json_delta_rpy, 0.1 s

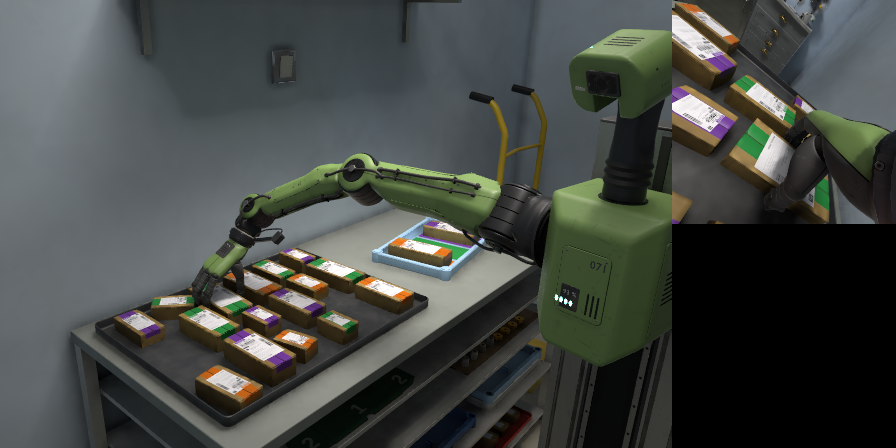R 352 -734 798, 1 -10 -99, 100 10 0, 80, tips 15 -1 125, 21 94 125, 4 94 125, -13 95 122. Base. Camera 922 397 1438, -59 -73 -34, -78 62 2

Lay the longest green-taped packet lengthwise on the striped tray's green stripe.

{"arm": {"grip": 0.78, "thumb": {"thumb_x": -0.2, "thumb_y": 3.0, "thumb_z": 0.0}, "index": {"index_x": 0.0, "index_y": -5.2, "index_z": 0.0}, "middle": {"middle_x": 0.0, "middle_y": -5.1, "middle_z": 0.0}, "ring": {"ring_x": 0.0, "ring_y": -4.8, "ring_z": 0.0}}}
